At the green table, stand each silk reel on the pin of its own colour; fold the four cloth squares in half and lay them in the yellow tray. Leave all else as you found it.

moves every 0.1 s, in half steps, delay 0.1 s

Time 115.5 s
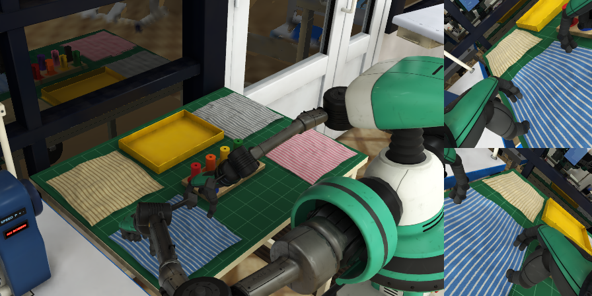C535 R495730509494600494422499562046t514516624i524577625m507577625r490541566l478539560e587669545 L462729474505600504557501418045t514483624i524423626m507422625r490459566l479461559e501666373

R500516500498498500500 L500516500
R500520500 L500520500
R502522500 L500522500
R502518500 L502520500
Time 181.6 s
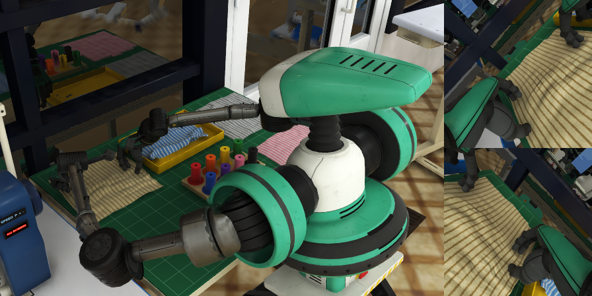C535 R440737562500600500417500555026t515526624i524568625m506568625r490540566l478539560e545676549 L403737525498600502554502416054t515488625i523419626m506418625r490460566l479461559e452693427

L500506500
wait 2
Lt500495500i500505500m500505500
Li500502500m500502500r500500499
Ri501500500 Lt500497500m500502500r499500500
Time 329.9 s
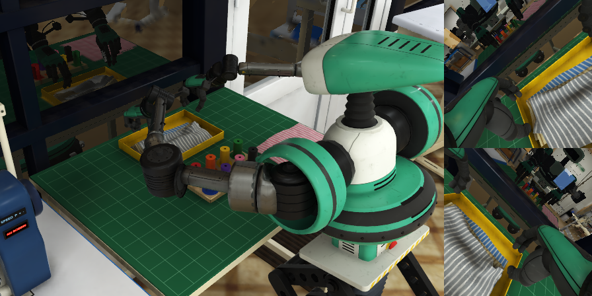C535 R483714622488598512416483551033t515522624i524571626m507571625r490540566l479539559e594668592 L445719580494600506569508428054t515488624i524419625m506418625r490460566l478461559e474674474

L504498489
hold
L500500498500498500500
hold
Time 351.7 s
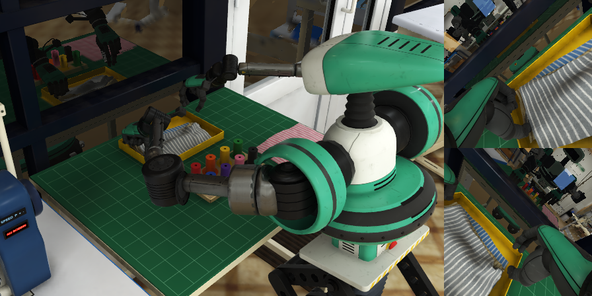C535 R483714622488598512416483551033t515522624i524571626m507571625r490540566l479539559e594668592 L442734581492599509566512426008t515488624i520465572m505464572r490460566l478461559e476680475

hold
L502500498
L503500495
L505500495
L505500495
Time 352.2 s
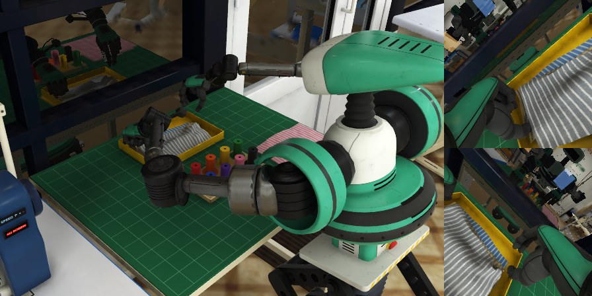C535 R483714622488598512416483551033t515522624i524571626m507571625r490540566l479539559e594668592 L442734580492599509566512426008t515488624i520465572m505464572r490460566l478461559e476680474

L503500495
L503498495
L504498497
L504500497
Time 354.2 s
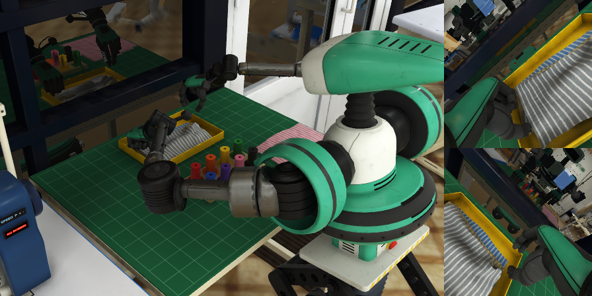C535 R483714622488598512416483551033t515522624i524571626m507571625r490540566l479539559e594668592 L446734576492599509566512426008t515488624i520465572m505464572r490460566l478461559e474680470

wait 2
L502500500
L504502497
hold
L503500495
L505500495
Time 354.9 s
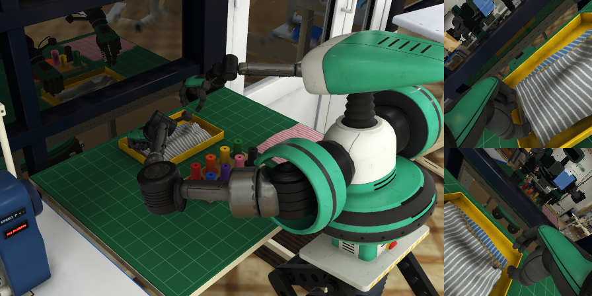C535 R483714622488598512416483551033t515522624i524571626m507571625r490540566l479539559e594668592 L447735576492599509566512426008t515488624i520465572m505464572r490460566l478461559e474681469

hold
L504500497
L503498495
L503498495
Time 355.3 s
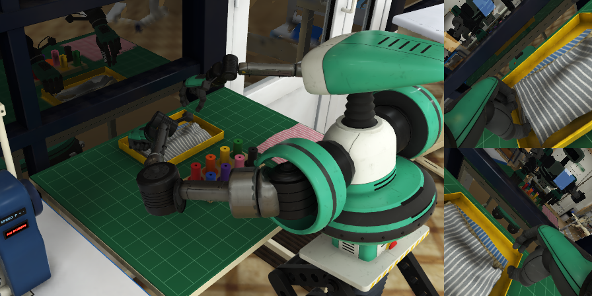C535 R483714622488598512416483551033t515522624i524571626m507571625r490540566l479539559e594668592 L448735576492599509566512426008t515488624i520465572m505464572r490460566l478461559e474681468

L503498495
L505500495
hold
L504500497
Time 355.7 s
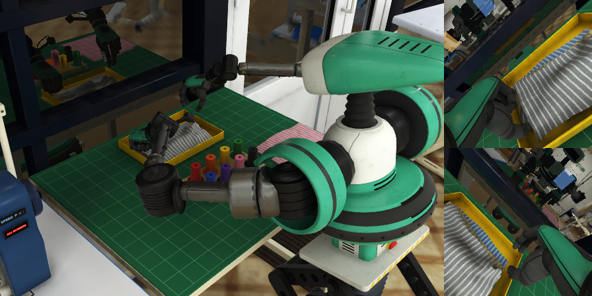C535 R483714622488598512416483551033t515522624i524571626m507571625r490540566l479539559e594668592 L449735575493599509566512426008t515488624i520465572m505464572r490460566l478461559e473681467

L503498495
L505498495
hold
L504500497
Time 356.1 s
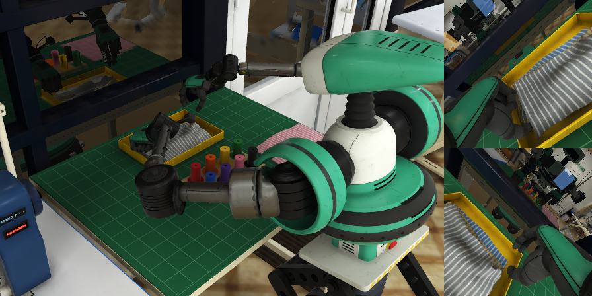C535 R483714622488598512416483551033t515522624i524571626m507571625r490540566l479539559e594668592 L449735574492599509566512426008t515488624i520465572m505464572r490460566l478461559e473681466

L503500495
L503500495
L503498495
L505498495
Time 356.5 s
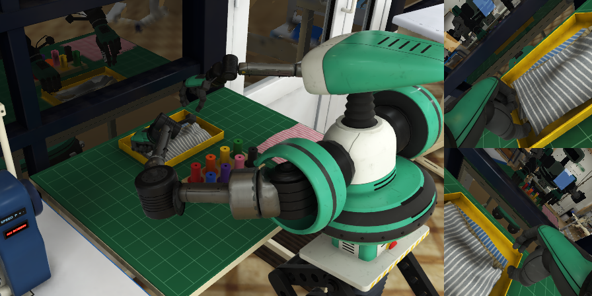C535 R483714622488598512416483551033t515522624i524571626m507571625r490540566l479539559e594668592 L450735573492599509566512426008t515488624i520465572m505464572r490460566l478461559e473681466

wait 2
L500500500
hold
L500498500
L500492500
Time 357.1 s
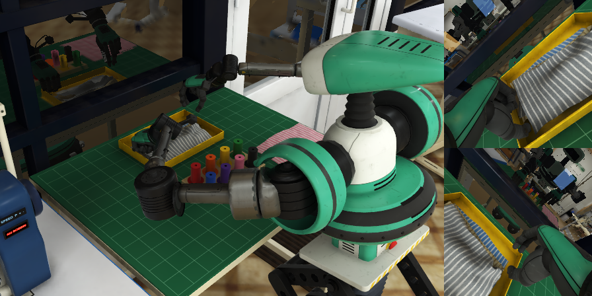C535 R483714622488598512416483551033t515522624i524571626m507571625r490540566l479539559e594668592 L451735573492599509566512426008t515488624i520465572m505464572r490460566l478461559e473681465

L498486500
L493482505
L489482510e499486510
L486488514
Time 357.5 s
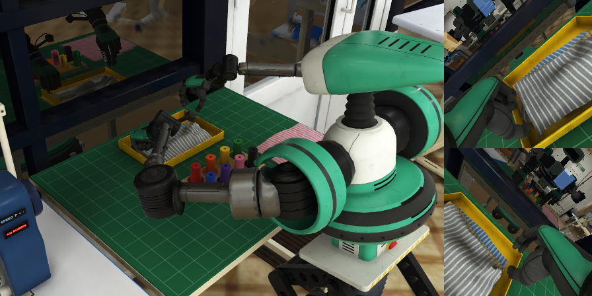C535 R483714622488598512416483551033t515522624i524571626m507571625r490540566l479539559e594668592 L449732574493599509566512426008t515488624i520465572m505464572r490460566l478461559e473679466

L482494517
L480500517
L482504517
L488510512
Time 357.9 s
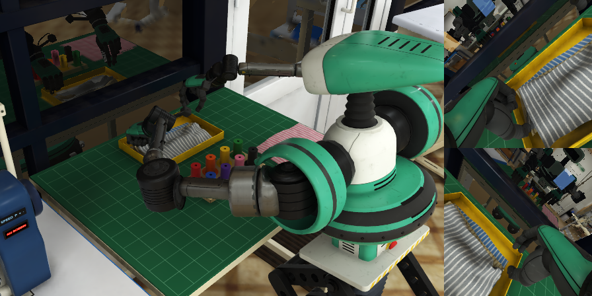C535 R483714622488598512416483551033t515522624i524571626m507571625r490540566l479539559e594668592 L445731577493599509566511426008t515488624i520465572m505464572r490460566l478461559e474679469

L493512507
L496512503
L500510502
L500506502
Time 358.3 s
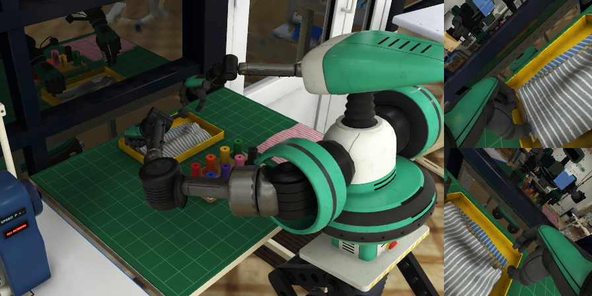C535 R483714622488598512416483551033t515522624i524571626m507571625r490540566l479539559e594668592 L444734578493599509566512426008t515488624i520465572m505464572r490460566l478461559e475680472

L500504500
L502502498
L503500495
L505502495
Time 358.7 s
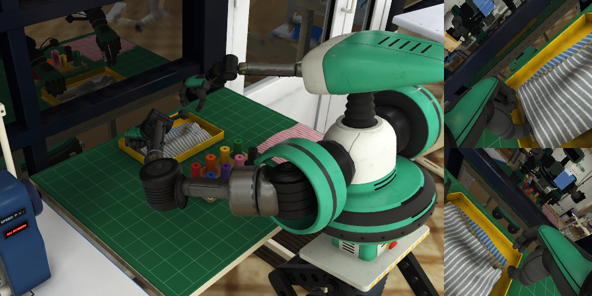C535 R483714622488598512416483551033t515522624i524571626m507571625r490540566l479539559e594668592 L444734578492599509566512426007t515487624i520465572m505464572r490460566l478461559e475680472

hold
L506500497
L505500495
L505500495
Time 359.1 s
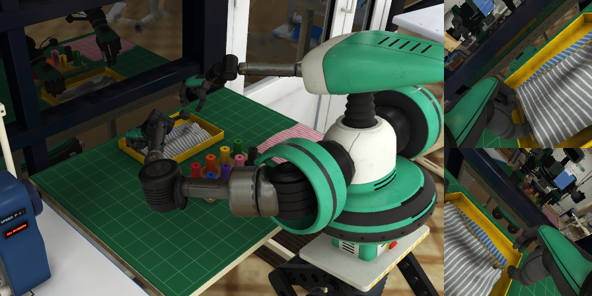C535 R483714622488598512416483551033t515522624i524571626m507571625r490540566l479539559e594668592 L445734578493599509566512426007t515487624i520465572m505464572r490460566l478461559e475680471

L503500495
L503500495
L503500495
L505500495
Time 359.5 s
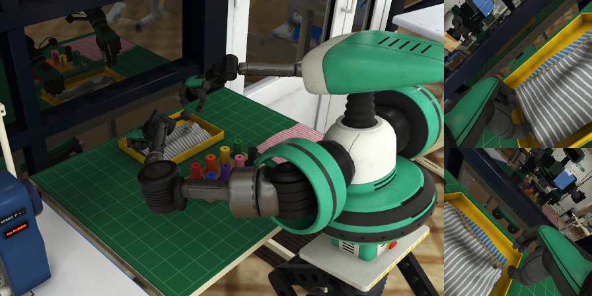C535 R483714622488598512416483551033t515522624i524571626m507571625r490540566l479539559e594668592 L446735577493599509566512426007t515487624i520465572m505464572r490460566l478461559e474681470

L505500495
hold
L506500497
L506500497
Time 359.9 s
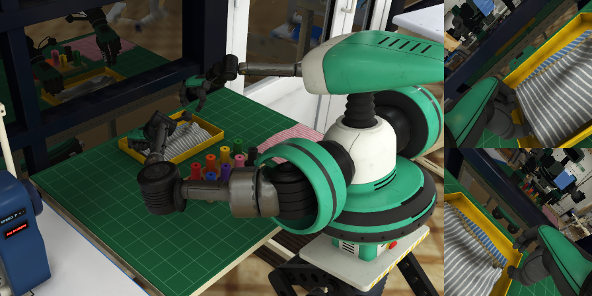C535 R483714622488598512416483551033t515522624i524571626m507571625r490540566l479539559e594668592 L447735576492599509566512426007t515487624i520465572m505464572r490460566l478461559e474681469

L505500495
L503500495
L503500495
L503500495
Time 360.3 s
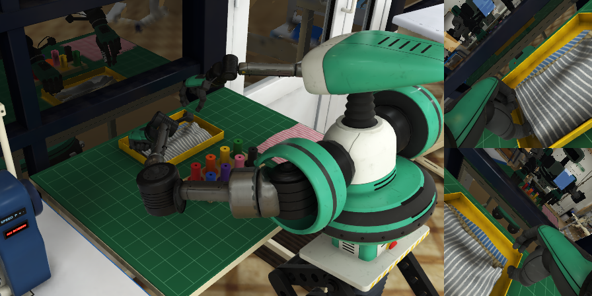C535 R483714622488598512416483551033t515522624i524571626m507571625r490540566l479539559e594668592 L448735575492599509566512426007t515487624i520465572m505464572r490460566l478461559e474681468

L505500495
hold
hold
hold
L498496500
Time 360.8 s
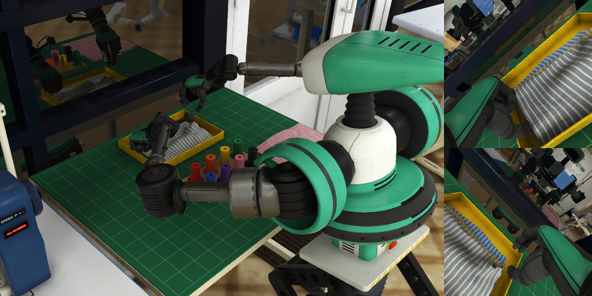C535 R483714622488598512416483551033t515522624i524571626m507571625r490540566l479539559e594668592 L449735575493599509566512426007t515487624i520465572m505464572r490460566l478461559e474681467

L498492498
L498486498
L500482498
L500478500
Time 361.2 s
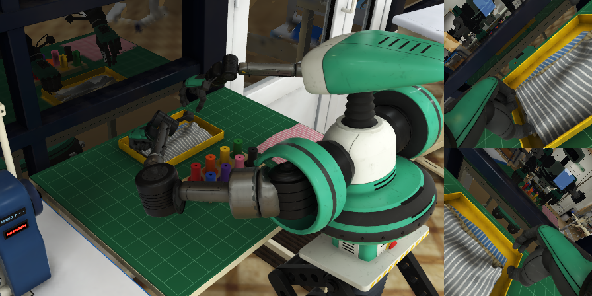C535 R483714622488598512416483551033t515522624i524571626m507571625r490540566l479539559e594668592 L448732574492599509566512426007t515487624i520465572m505464572r490460566l478461559e473680467

L500472500e496484499
L502466500e496480499
L502464502
L503462504
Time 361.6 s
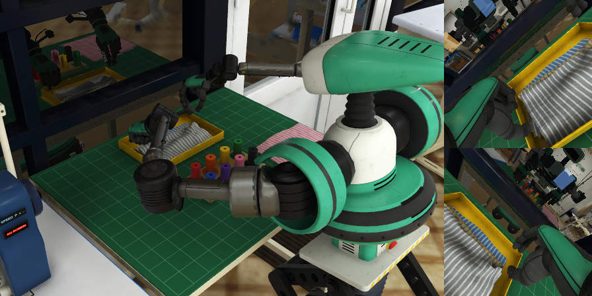C535 R483714622488598512416483551033t515522624i524571626m507571625r490540566l479539559e594668592 L448727574493599509566512426007t515487624i520465572m505464572r490460566l478461559e473678467

L505464503
L504478501
hold
hold
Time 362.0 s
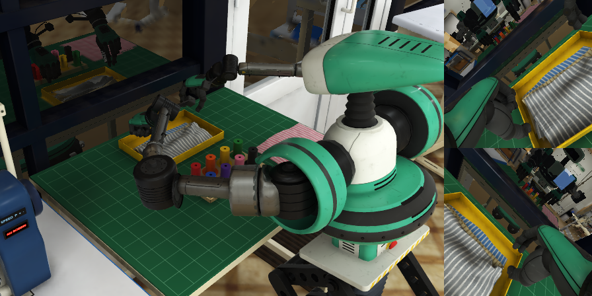C535 R483714622488598512416483551033t515522624i524571626m507571625r490540566l479539559e594668592 L449721575493599509566512426007t515487624i520465572m505464572r490460566l478461559e472675467

hold
R508496497t500494500i500506500m500506500 L506494501t500502500i500491532m500481539
R516492496498500498500t500488500i500512500m500512500 L512488500500502500500i503454553m501453553
R527488494 L520478499i502457544
R539484488498500498500 L528470498498502500500i503467517m501473513
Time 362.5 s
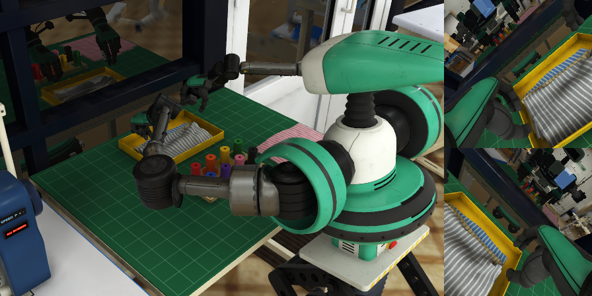C535 R485713621488599511416484551050t515515624i524580626m507579625r490540566l479539559e595668593 L451720575493599509565512425036t515489624i520441619m505435620r490460566l478461559e472675467

R551480486497502496500 L540462498498504498500i502487503m501491502
R560476485495504495500 L550460497498506498500i501493501
R566480482495502495500 L558464497496506499500m500497501
R570486482495502495500 L566472498496506499500e499482508
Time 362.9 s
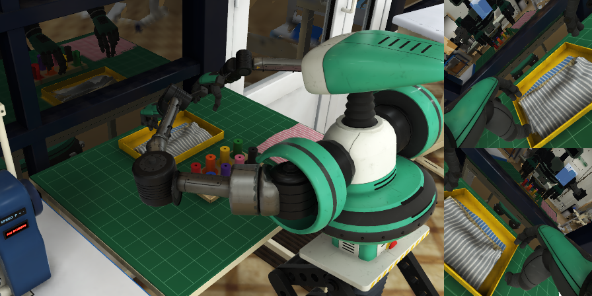C535 R496709618491599510416487553057t515511624i524583626m507583625r490540566l479539559e605665596 L460712575494599508563510423056t515489625i524418625m507418625r490460566l478461559e472673467

R574490481495502495500 L570484498495506497500
R574494481493504495500 L572492497495508497500
R574496479493504495500 L576494497497508496500
R574496479493502495500e564488499 L576494497495508497500
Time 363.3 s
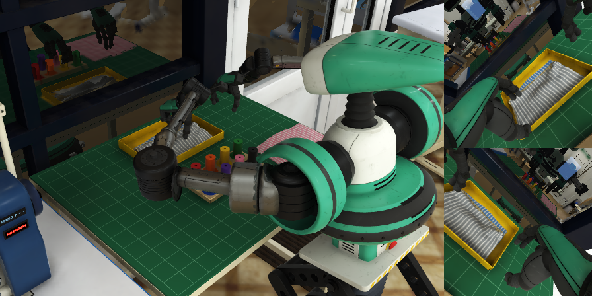C535 R514707613494600506417492556057t515510624i524583626m507583625r490540566l479539559e623664598 L478708574496600506559507419057t515489624i524417625m506417625r490460566l478461559e472670470

R572496481495502495500 L572494497495506497500
R568496482495502495500 L568494498496506499500
R558498485495502495500 L558496497498506498500
R547498489495502497500 L546496499498504498500
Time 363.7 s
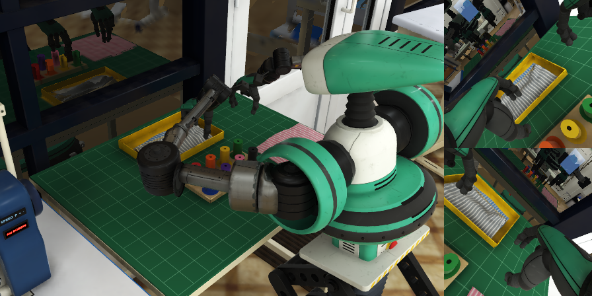C535 R527707609497600503418496557057t515510624i524583626m507583625r490540566l479539559e633663597 L491708574497600503555504417057t515489624i524417625m506417625r490460566l478461559e473670473

R531498491 L532498499498504498500
R519498495498500498500 L522498499
R510498497
hold
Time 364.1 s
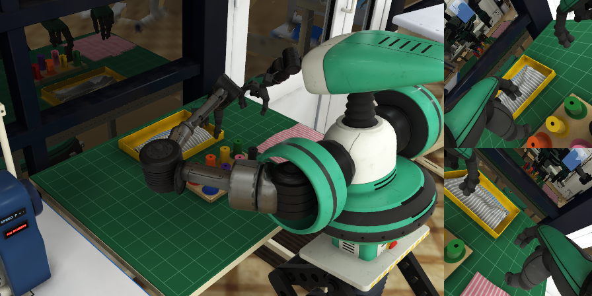C535 R534707608498600501418498557057t515510624i524583626m507583625r490540566l479539559e640663596 L497707574498600502553503415057t515489624i524417625m506417625r490460566l478461559e474670476

hold
R500500500
hold
B497497500
B492491500
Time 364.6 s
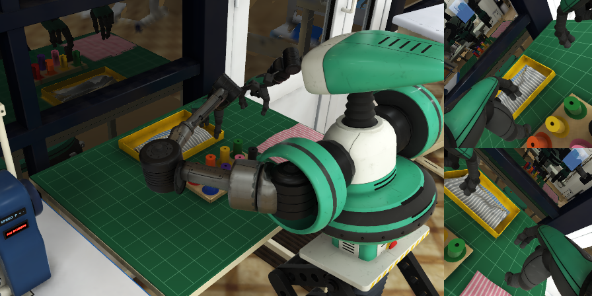C535 R534707608498600501418498557057t515510624i524583626m507583625r490540566l479539559e640663596 L497707574498600502553503416057t515489624i524417625m506417625r490460566l478461559e474670476

L504498499 B486484500
B481477500
B476472501
B472467501
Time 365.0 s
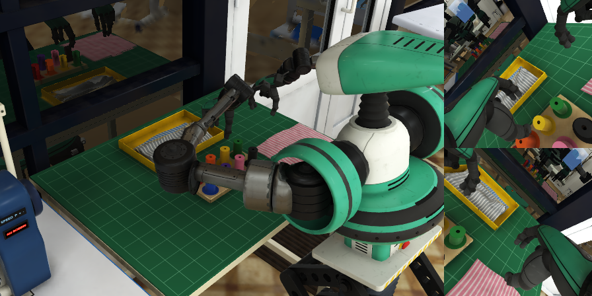C535 R544707608499600501418498557057t515510624i524583626m507583625r490540566l479539559e648663596 L507707574499600502553503416057t515489624i524417625m506417625r490460566l478461559e483670476

B469464500
B467462500
B467461501
B467461501
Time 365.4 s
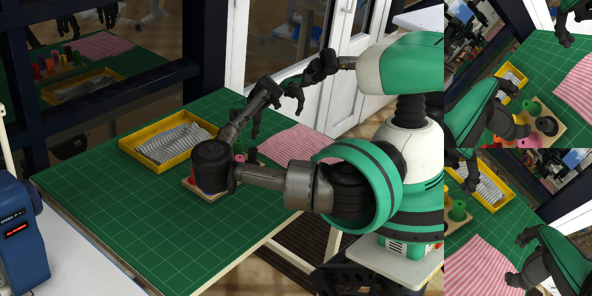C535 R567707609498600501418498557057t515510624i524583626m507583625r490540566l479539559e673663598 L531707575498600502554503416057t515489624i524417625m506417625r490460566l478461559e508670477

B467462500
B469464500
B472467501
B476472501
